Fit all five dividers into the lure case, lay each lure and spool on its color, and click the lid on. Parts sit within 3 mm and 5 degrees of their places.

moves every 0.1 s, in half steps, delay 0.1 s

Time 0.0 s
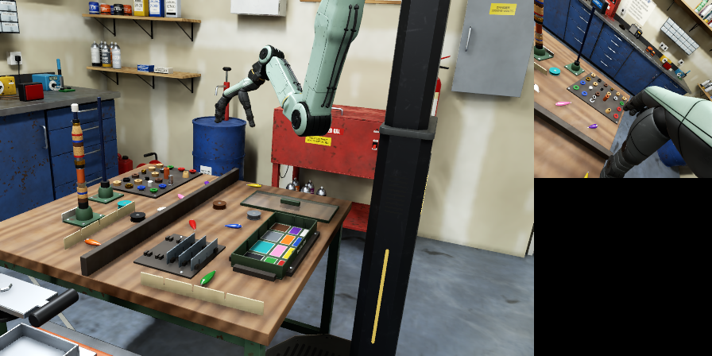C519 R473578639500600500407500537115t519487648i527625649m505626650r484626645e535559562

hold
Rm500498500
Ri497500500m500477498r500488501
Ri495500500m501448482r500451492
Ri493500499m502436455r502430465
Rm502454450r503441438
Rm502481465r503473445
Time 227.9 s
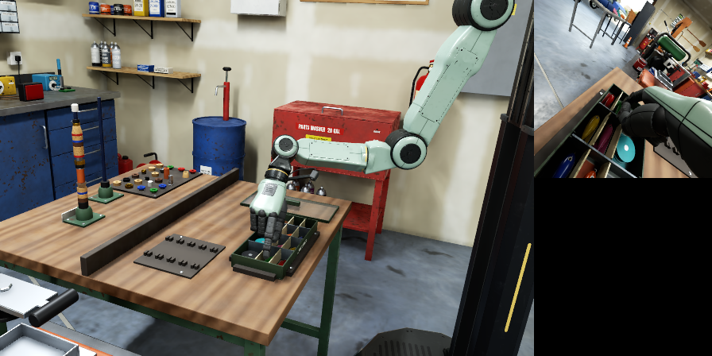C519 R509632512498600495466495406000t542593613i537630646m507548577r486545571e601574547

R531470575502508499500
R542486601500510500500
R548498611500512500500
R547504609502512499500
R541504599501510497500
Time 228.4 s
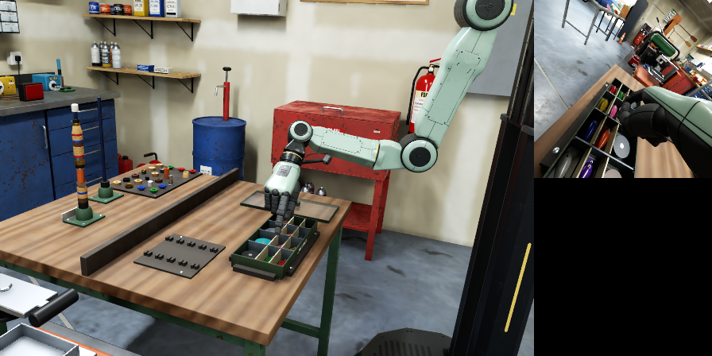C519 R520627537497600496457495410000t542593613i537632645m507548577r486545571e614577553

R532502576501508497500
R523502554
R510502529502502499500
R503502510
hold
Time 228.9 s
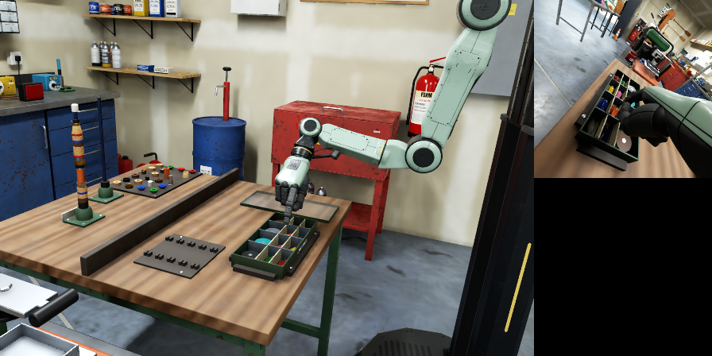C519 R525627550497600495453495412000t542593613i537632645m507548577r486545571e618578555

hold
R498516501
R499530503
R501536502
R500532500
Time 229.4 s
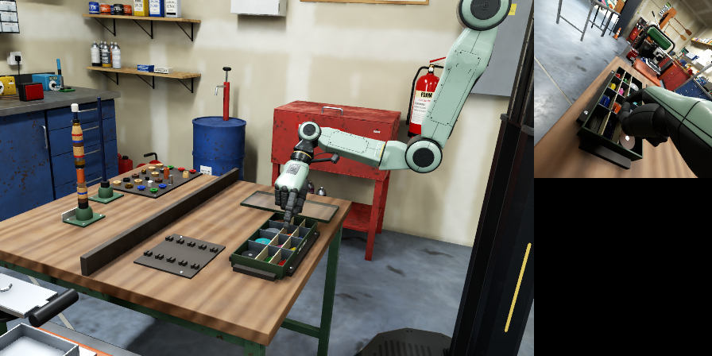C519 R525632550498600496453495412000t542593613i537632645m507548577r486545571e618578555

R500522500
R500514500
R500508500
R500506500
R497504499500494500500
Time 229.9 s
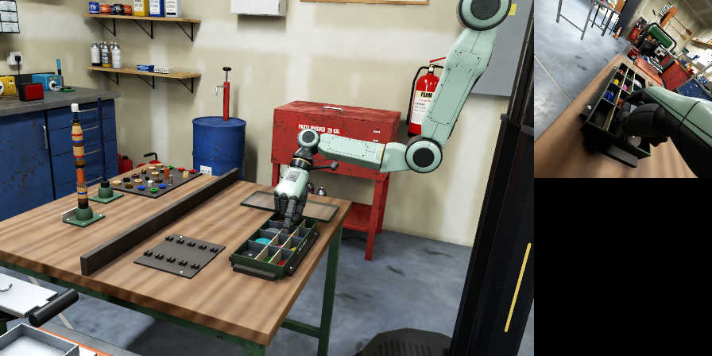C519 R525637550498600496453495412000t542593613i537632645m507548577r486545571e618578555

R493502497500488500500
R491502493502486499500i500499500
R491502493502486499500
R491500493502486499500
R491500493500488500500i500498500
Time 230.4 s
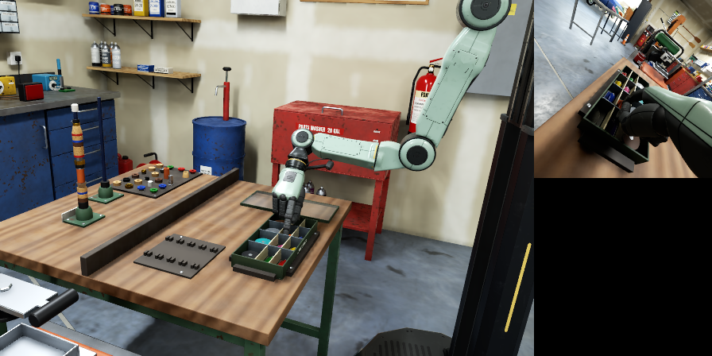C519 R523637549498600495463495407000t542593613i537633645m507548577r486545571e613577556

R495502499500490500500
R497502502502490499500
R498500504502492499500i500497501
R498500504501492502500
Ri500497502
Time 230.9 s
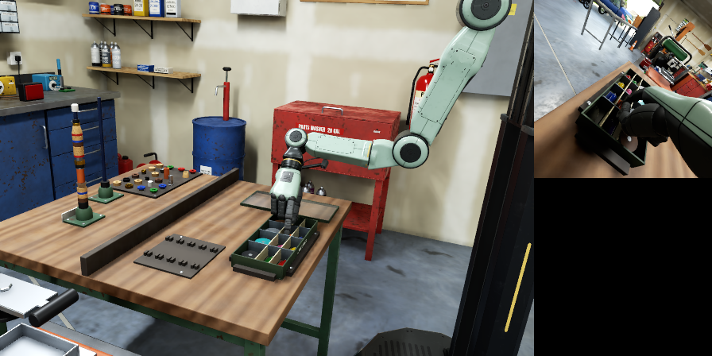C519 R522637549499600495472495404000t542593613i537631644m507548577r486545571e608576557

Ri500497502
R500498500502500499500i500498501
R500492500i500499501
R500476500
R503462498i500501500
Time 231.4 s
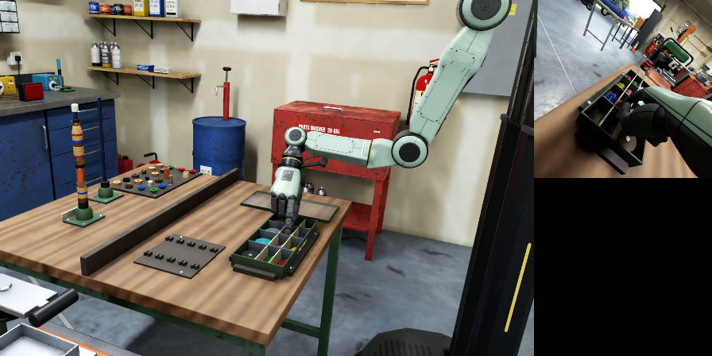C519 R522635549499600495474495404000t542593613i537630646m507548577r486545571e608576557

R521458492500506500500i500502499
R541466487500512500500
R546496487500512500500
R538526489499508498500
R520538495499504498500
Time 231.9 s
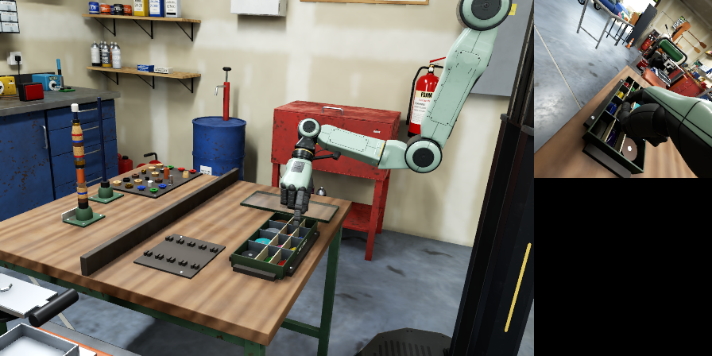C519 R530629546498600496467495406000t542593613i537632645m507548577r486545571e617578555

R506538499
R500528500
R500516500
R500506500
R500504500
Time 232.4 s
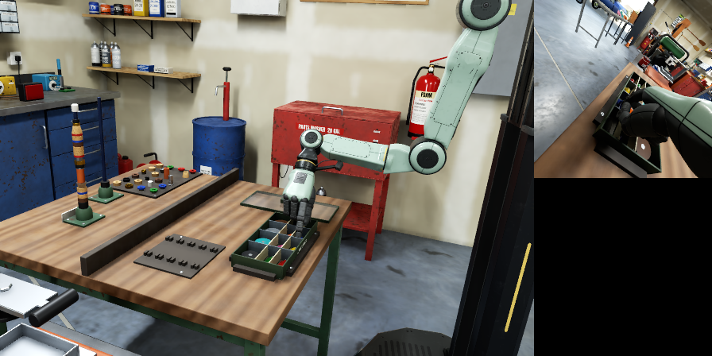C519 R531636546498600495466495406000t542593613i537632645m507548577r486545571e620579554

R501504497500502500500
R501502495500504500500
R503502493i500499500
R503502493502504499500
R505502497
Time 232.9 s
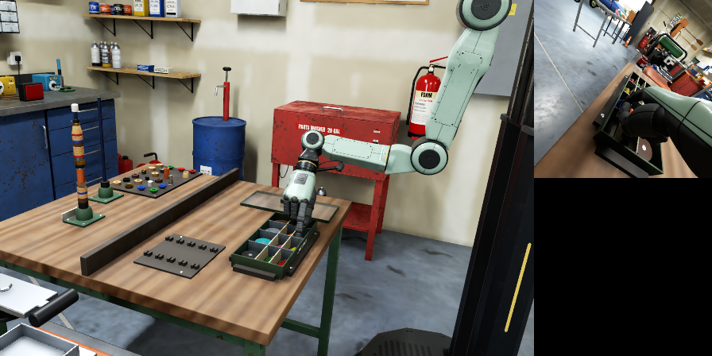C519 R532637545498600495464495407000t542593613i537632645m507548577r486545571e621579553

R505502501
R505500504501502502500
R505500504501504502500
Ri500498501
R500500500502500499500
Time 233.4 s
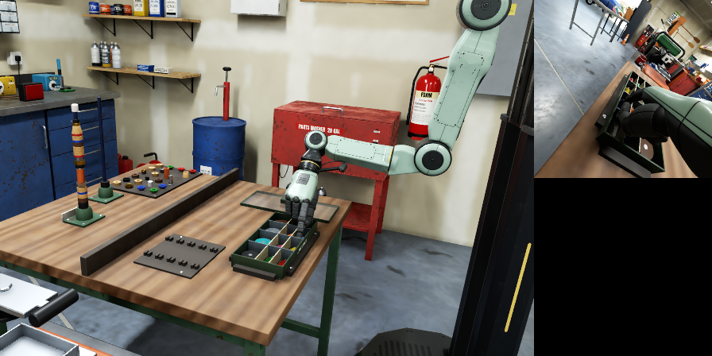C519 R533637545498600495461495408000t542593613i537633645m507548577r486545571e623579553

R500498500
R500492500
R500478500
R501462502
R511458519i500501500
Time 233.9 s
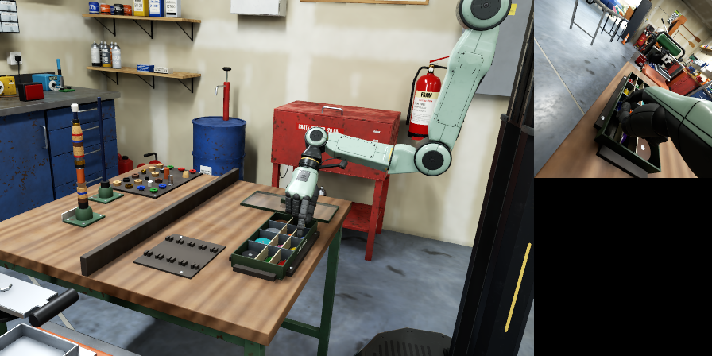C519 R533633545498600496461495408000t542593613i537631645m507548577r486545571e623579553

R524464539500502500500
R532480558
R535496563499502498500
R531502551
R522502536502502499500
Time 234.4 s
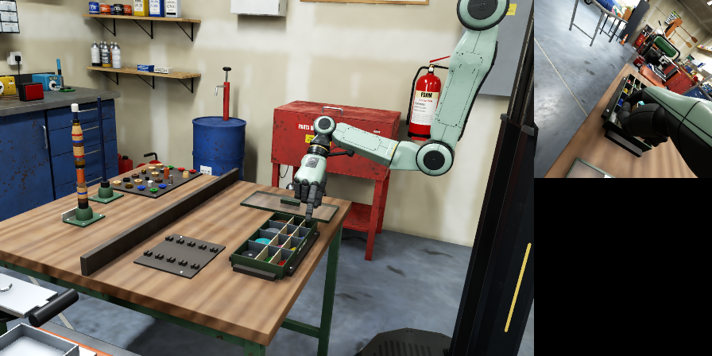C519 R541627558498600495460495409000t542593613i537632645m507548577r486545571e626579553

R510502520
hold
hold
hold
R502516499
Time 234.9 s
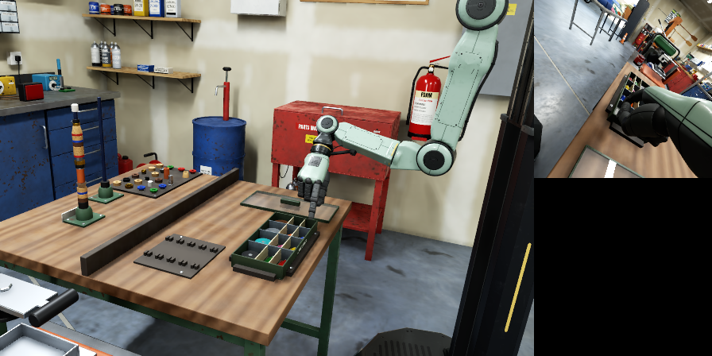C519 R542627561498600496459495409000t542593613i537632645m507548577r486545571e627579554

R502532499
R502538499
R500534500
R500524500
R500514500
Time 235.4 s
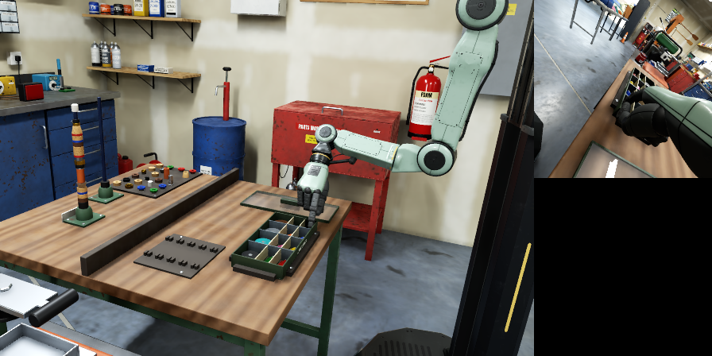C519 R543635561498600496459496409000t542593613i537632645m507548577r486545571e627579553

R500508500
R500504500500502500500
R502504496500506500500
R505502492500510500500
R507502491500514500500i499500500
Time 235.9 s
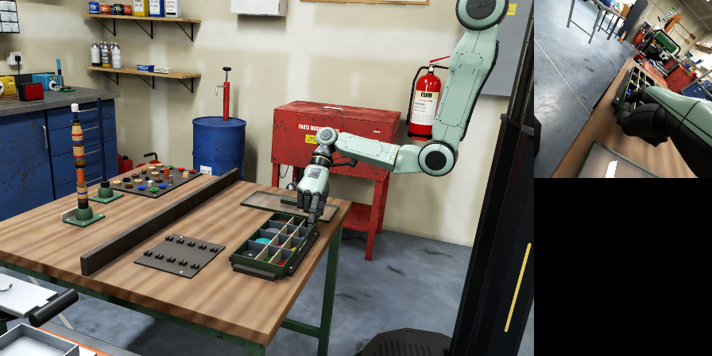C519 R543637561498600495456495410000t542593613i537633645m507548577r486545571e628580553

R505502492502514499500
R505502492502514499500
R505502492502514499500i500499500
R507502496500514500500
R510500501500516500500i500497500
